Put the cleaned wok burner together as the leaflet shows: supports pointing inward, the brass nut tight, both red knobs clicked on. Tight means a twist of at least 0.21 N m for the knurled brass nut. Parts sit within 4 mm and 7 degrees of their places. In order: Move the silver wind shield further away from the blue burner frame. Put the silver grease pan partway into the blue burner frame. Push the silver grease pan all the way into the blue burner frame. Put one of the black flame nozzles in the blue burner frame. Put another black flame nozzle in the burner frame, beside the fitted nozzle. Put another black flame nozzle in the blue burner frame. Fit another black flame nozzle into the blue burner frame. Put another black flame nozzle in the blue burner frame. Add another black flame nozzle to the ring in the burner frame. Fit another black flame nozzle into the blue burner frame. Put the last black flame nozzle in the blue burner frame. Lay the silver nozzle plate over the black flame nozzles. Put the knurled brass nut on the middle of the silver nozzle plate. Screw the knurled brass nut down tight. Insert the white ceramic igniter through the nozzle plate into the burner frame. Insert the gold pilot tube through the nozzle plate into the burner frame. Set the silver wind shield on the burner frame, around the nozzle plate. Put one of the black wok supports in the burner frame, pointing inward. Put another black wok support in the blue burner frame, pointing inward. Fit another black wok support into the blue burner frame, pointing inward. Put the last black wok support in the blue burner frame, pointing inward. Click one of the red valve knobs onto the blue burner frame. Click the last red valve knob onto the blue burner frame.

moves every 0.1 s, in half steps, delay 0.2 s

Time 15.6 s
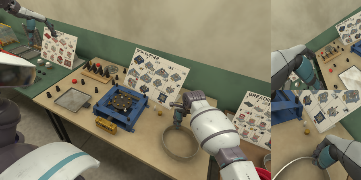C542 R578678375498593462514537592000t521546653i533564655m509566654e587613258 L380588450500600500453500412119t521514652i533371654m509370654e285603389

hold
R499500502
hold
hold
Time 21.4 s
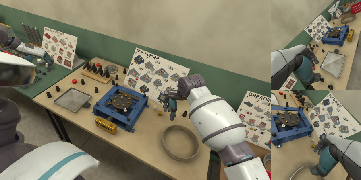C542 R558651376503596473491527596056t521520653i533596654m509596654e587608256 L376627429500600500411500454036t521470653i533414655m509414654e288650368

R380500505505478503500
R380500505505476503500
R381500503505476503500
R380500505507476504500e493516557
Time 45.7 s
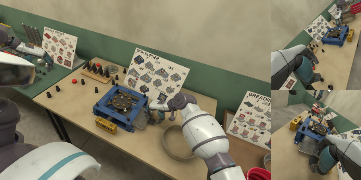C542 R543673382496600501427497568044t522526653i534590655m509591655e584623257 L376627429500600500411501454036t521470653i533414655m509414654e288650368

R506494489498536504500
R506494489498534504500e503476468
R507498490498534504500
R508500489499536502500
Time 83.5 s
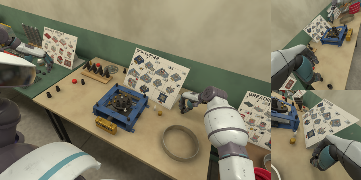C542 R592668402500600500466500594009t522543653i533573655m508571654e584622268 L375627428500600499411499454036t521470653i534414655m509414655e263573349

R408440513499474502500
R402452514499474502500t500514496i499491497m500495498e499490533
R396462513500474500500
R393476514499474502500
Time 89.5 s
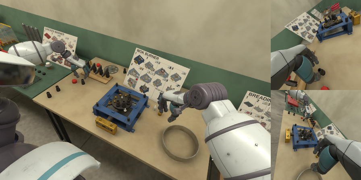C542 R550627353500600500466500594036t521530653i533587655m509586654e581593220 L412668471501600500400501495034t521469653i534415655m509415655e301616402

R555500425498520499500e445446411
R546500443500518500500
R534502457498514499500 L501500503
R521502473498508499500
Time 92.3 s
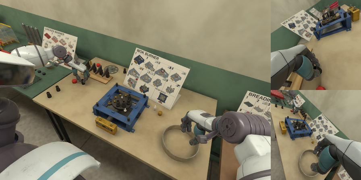C542 R568627329500600500487500599036t521530653i533587655m509586654e565574191 L413676470501600500400501496009t522458653i534429655m509428655e301618402

L540442462500480500500i499504498
L553432451500472500500t500488496i499505498m500507497
L561430444500466500500t500487496
L567432440500466500500t500486496i499505498m500508497
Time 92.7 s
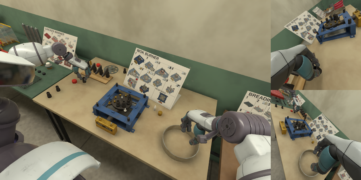C542 R568627329500600500487500599036t521530653i533587655m509586654e565574191 L419666465500600500401500486009t522458653i534429654m509428655e301616402

L571440438501466498500
L574452432501466498500e528496524
L576462427500466500500
L580474424498466499500
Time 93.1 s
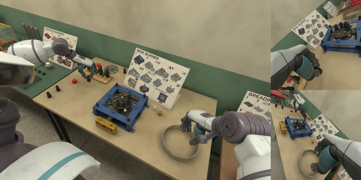C542 R568627329500600500487500599036t521530653i533587655m509586654e565574191 L432654453500600500407500463009t522458653i534429654m509428655e303614404

L583486424498466499500
L583496424500464500500
L583498424500464500500e594530545
L583498424500466500500e607530545
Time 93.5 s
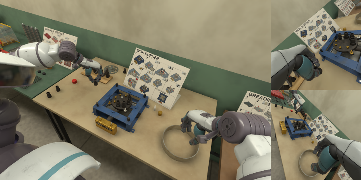C542 R568627329500600500487500599036t521530653i533587655m509586654e565574191 L448650438500600499419500442009t522458653i534429654m509428655e313616411

L584498422500466500500e622530543
L584500422500466500500e635532539
L583502424500466500500e643530534
L575502431502470501500e636526524
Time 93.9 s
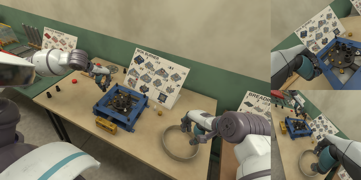C542 R568627329500600499487501599036t521530653i533587655m509586654e565574191 L465649422500600499435500424009t522458653i534429654m509428655e334623419

L563504440501476503500e621522515
L545508458499484502500e587516507
L527514474499492502500e551514502
L513510489e522506500
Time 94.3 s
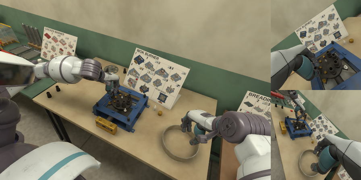C542 R568627329500600499488501599036t521530653i533587655m509586654e565574191 L479650409500600500452500413009t522458653i534429654m509428655e360628424

hold
hold
hold
L498502495
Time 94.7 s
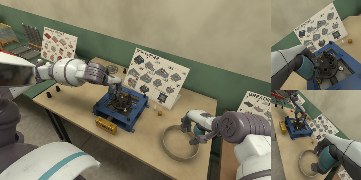C542 R568627329500600500487500599036t521530653i533587655m509586654e565574191 L481652407500600500453499412009t522458653i534429654m509428655e367630425

L497508492
L497516494t499487496m499509496
L499522497
L500520500
L500516500
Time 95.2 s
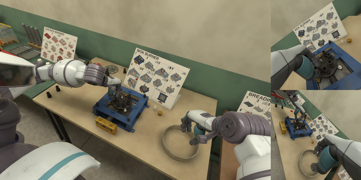C542 R568627329500600500487500599036t521530653i533587655m509586654e565574191 L481653406500600500453500412009t522458653i534429654m509428655e366631424

L500508500
hold
hold
hold
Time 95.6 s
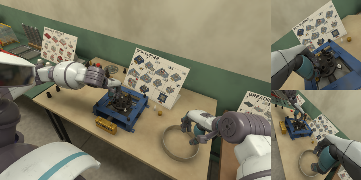C542 R568627329500600500487500599036t521530653i533587655m509586654e565574191 L481656406500600500453500412008t522458653i534429654m508428655e366633423

Lt499493498i499502499m500504498
L500502500t500499500i500500501m500501500
Lt500501500i500499500m500499500
Lm500499500
Lt500501500i500499500m500499500
Li500498500m500499500
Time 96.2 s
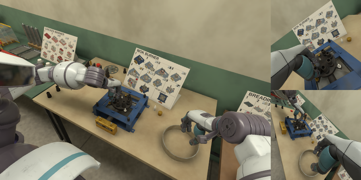C542 R568627329500600500487500599036t521530653i533587655m509586654e565574191 L481656406500600500453500412011t522459654i534428655m508428655e366633423

Lt500504500i500494500m500495500
L497498501t500509499i500490499m500489499
L495486502t500510499i500489500m500488499
L486474506t500506500m501493500
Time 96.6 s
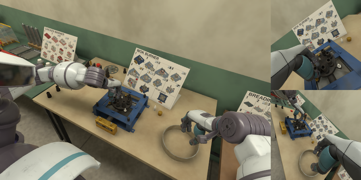C542 R568627329500600500487500599036t521530653i533587655m509586654e565574191 L481656406500600500453499412015t522461654i534426654m508425655e366633423

L462470516500508500500
L434478527500516500500e401470496
L411488537500526500500t500499500e360466483
L398494539498532499500e339464468
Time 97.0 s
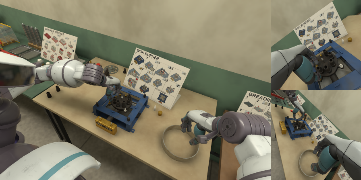C542 R568627329500600500488500599036t521530653i533587655m509586654e565574191 L478653407500600500452500413035t522470653i534415654m509414655e362631424

L395500542498536499500e331462452
L395500542498536499500e332456442
L395500542498536499500e339450432
L396500540498536499500e354444426
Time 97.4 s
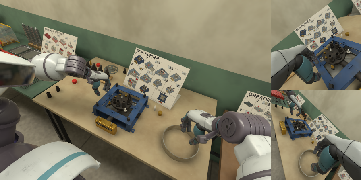C542 R568627329500600500487500599036t521530653i533587655m509586654e564574191 L459651415500600500435500424034t522469653i534415654m509414655e332624418

L395500542498536499500
L395500542498536499500
L395502542498536499500
L395500542498536499500
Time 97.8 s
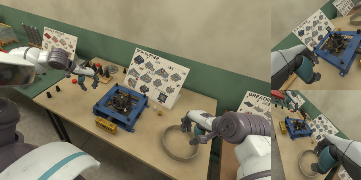C542 R568627329500600500487500599036t521530653i533587655m509586654e564574191 L438651422499600500418499443034t522469653i534415654m509414655e303613404

L395502542498534499500
L394500544498534499500
L395504542498536499500
L395508542500536500500
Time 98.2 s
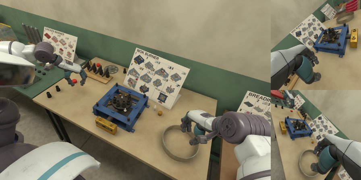C542 R568627329500600500487500599036t521530653i533587655m509586654e565574191 L417650431500600500406500465034t522469653i534415654m509414655e285601389

L397520541499536502500
L398528539499536502500
L405544536497536501500
L413556533497534501500
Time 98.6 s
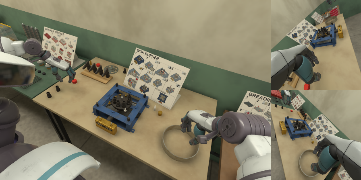C542 R568627329500600500487500599036t521530653i533587655m509586654e565574191 L396652439500600500401501489034t522469653i534415654m509414655e276593379

L427562527499532502500
L441558523499526502500
L460548515499516502500
L477536509
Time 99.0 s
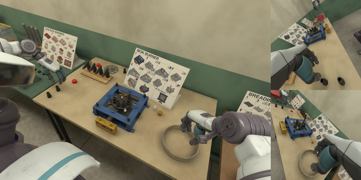C542 R568627329500600500487500599036t521530653i533587655m509586654e565574191 L379661445501600500401501513034t522469653i534415654m509414655e275592376

L490520502
hold
hold
hold
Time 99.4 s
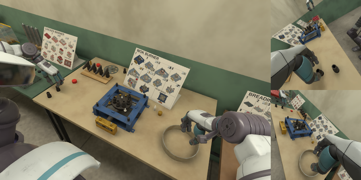C542 R568627329500600500487500599036t521530653i533587655m509586654e565574191 L373669447501600499402501520034t522469653i534415654m509414655e275593377

L502510505499502502500t500498500m500502500
L505520507499504502500t500495500i500504500m500505500
L505530507m500505500
L503530504t500496500i500504500m500506500
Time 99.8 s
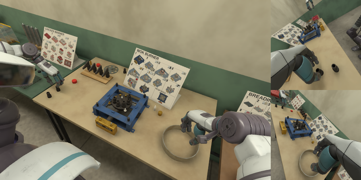C542 R568627329500600500487500599036t521530653i533587655m509586654e565574191 L373670448500600499402500521032t522468653i534415654m509416655e275594377

L500526500t500496500i500504500m500506500
L499518497t500496500i500504500m500506500
L498510499t499496500i500504500m500506500
L500504500t499496500i500504500m500506500
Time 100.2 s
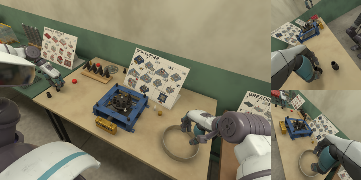C542 R568627329500600500487500599036t521530653i533587655m509586654e565574191 L374675449500600499402500522020t522463653i534421654m509423655e277597379

Lt500496500i500504500m500501499
Lt500501500i500504500m500500499
Li500504500
Li500504500
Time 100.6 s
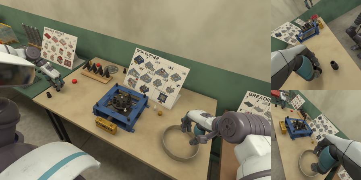C542 R568627329500600500487500599036t521530653i533587655m509586654e565574191 L373676448500600499402500522013t521460654i534426654m509426655e277597379

Li500502500
Lt500493498i499501499m499502499
Lt501489498i499502499m499504499
Lt501492498i499501499m500503499
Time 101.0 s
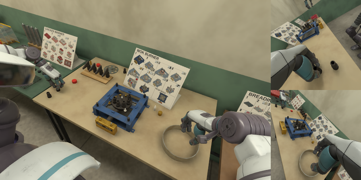C542 R568627329500600500487500599036t521530653i533587655m509586654e565574191 L374676448500600499402500522014t521462653i534429655m509426654e277597379

Lt501493499i499503499m500503499
Lt501492498i499505498m500504498
hold
Lt500491497m500505498
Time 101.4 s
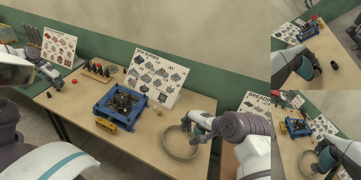C542 R568627329500600500487500599036t521530653i533587655m509586654e565574191 L373676448500600499402500522011t522459653i533427654m509427654e277597379

Li499505499
hold
hold
L507484499
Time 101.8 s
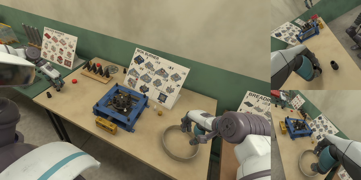C542 R568627329500600500487500599036t521530653i533587655m509586654e565574191 L373676448500600499402500522010t521458653i534428654m509427654e277597379

L517466498
L539448491500494500500t501490497
L557438482499488502500
L575430478500484500500t501489497i499506498m499506498
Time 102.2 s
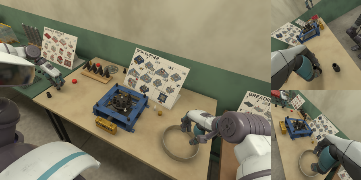C542 R568627329500600500487500599036t521530653i533587655m509586654e565574191 L376672448500600499402500522010t521459653i534428654m509427654e277597379

L585426475500484500500t501488497e514502521
L595432473500482500500t501487496i499507497m499507497
L602436472501482498500
L609452469501482498500i499506498
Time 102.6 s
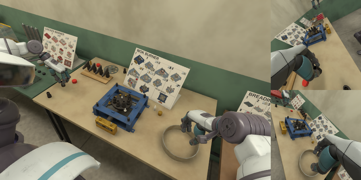C542 R568627329500600500487500599036t521530653i533587655m509586654e565574191 L390659444499600499401499511010t521458653i534428654m509428654e278597382

L610468467501482498500
L613482464501482498500
L615490465501482498500e558530557
L615498465501482498500e566532559
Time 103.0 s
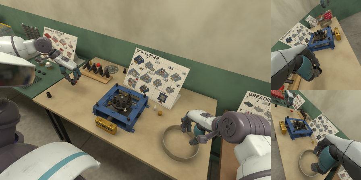C542 R568627329500600500487500599036t521530653i533587655m509586654e565574191 L412650437499600499400499498009t522458653i534429654m508428654e286602390

L615498465501482498500
L615500465501482498500
L616502463501482498500
L616502463501482498500
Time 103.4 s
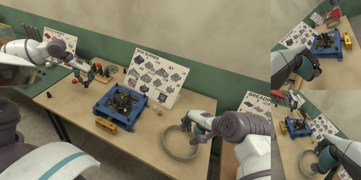C542 R568627329500600500487501599036t521530653i533587655m509586654e565574191 L435649430499600499401499486009t522458653i534429654m508428654e299609402

L616500463501482498500e606532555
L615500465500482500500e615526553
L613500464500482500500e617526548
L603504468503484499500t500488497e609526537
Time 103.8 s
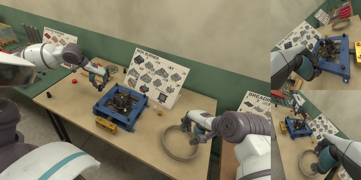C542 R568627329500600499487501599036t521530653i533587655m509586654e565574191 L459650423499600499404499473009t522458653i534429654m508428654e320617414

L586506473503486499500e594522527
L561508482e568516517
L538514488500496500500
L517512493
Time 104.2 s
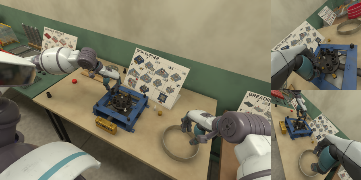C542 R568627329500600500487501599036t521530653i533587655m509586654e565574191 L478650418499600499407499463009t521458653i534429654m508428654e342621422

hold
hold
hold
hold
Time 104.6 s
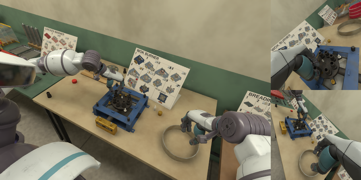C542 R568627329500600500487500599036t521530653i533587655m509586654e565574191 L482652416499600499408499462009t521458653i534429654m508428654e348623424

L498502495501500498500
L497508489
L496514491
L497518496
L500518500
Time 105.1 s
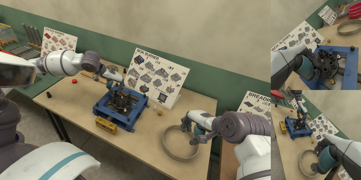C542 R568627329500600500487500599036t521530653i533587655m509586654e565574191 L482653415500600499408500462009t521458653i534429654m508428654e347624423

L500516500t499488496m500507497
L500510500
hold
hold
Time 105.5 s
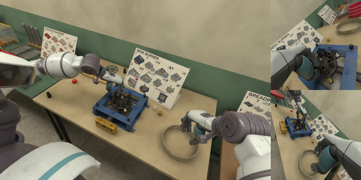C542 R568627329500600500487500599036t521530653i533587655m509586654e565574191 L481656415500600499408500462009t521458653i534429654m508428654e346626422

L500498500t499491498i499504499m500505498
Lt500497499i500501499m500502499
Lt500501500i500499500m500499500
hold
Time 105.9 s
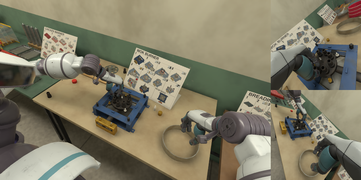C542 R568627329500600500487500599036t521530653i533587655m509586654e565574191 L481657415500600499408500462009t521458653i534429654m509428654e346626422

Li500499500m500499500
Lt500501500i500499500
Lt500503500i500497500m500497500
L500496500t500507500i500491500m500492500
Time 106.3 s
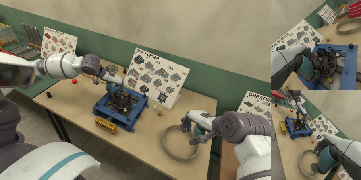C542 R568627329500600500487500599036t521530653i533587655m509586654e565574191 L481657415500600499408500462013t521460653i534428654m509426655e346626422

L500482500t501509500i500489500m500489500
L500462500
L500436500500498500500t500503500m500496500
L501416507e512454515
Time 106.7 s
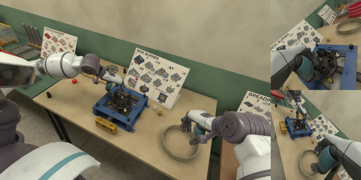C542 R568627329500600500487500599036t521530653i533587655m509586654e565574191 L481655415500600499408500462027t521466653i534420654m509419654e346625423

L497412532500496500500i499499500
L494422564500496500500
L489450594499496502500
L491476613500496500500
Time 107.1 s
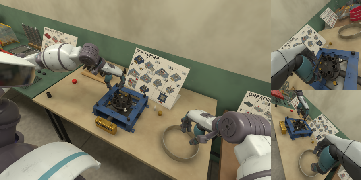C542 R568627329500600500487500599036t521530653i533587655m509586654e565574191 L481640417500600500408500461034t521469653i534415654m509415655e348618425

L494494621500494500500
L496502620e499492502
L502502618500496500500e513492505
L508502619503496499500e521492507
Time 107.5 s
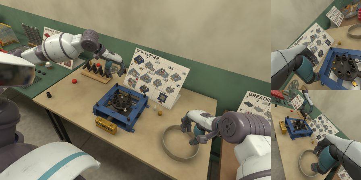C542 R568627329500600500487500599036t521530653i533587655m509586654e565574191 L479633438500600499409500458034t521469653i533415654m509415655e347614426

L515502618503494499500e534494509
L519502618503494499500e546494511
L523502616502494501500e555494511
L523504616e560488511
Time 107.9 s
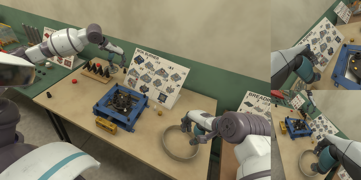C542 R568627329500600500488500599036t521530653i533587655m509586654e565574191 L481634462500600499411500455034t521469653i533415654m509415655e352612427

L525502617503496499500e562486510
L525502617503494499500e570484509
L523510616e575486508
L523518611504496500500e579486505
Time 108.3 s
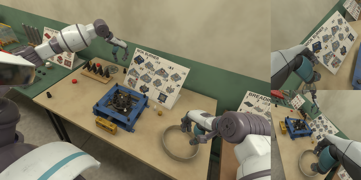C542 R568627329500600500488500599036t521530653i533587655m509586654e565574191 L485634486500600498412499453034t521469653i533415654m509415655e364610429

L522546597504494500500e572500499
L518574577e561516496
L510602546503496499500e533536493
L505614521503496499500e509548491
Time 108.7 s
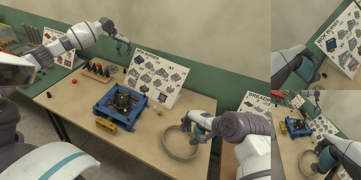C542 R568627329500600500488500599036t521530653i533587655m509586654e565574191 L489638508500600498414499450034t521469653i533415654m509415655e380608430

L502608505503494499500
L500592500
L501568498
L502550496
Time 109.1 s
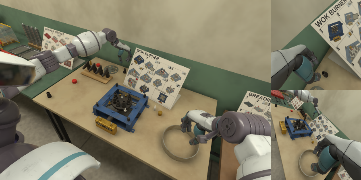C542 R568627329500600500487500599036t521530653i533587655m509586654e565574191 L491659515501600498415500447034t521469653i533415654m509415655e385616429

L501526498
hold
hold
hold
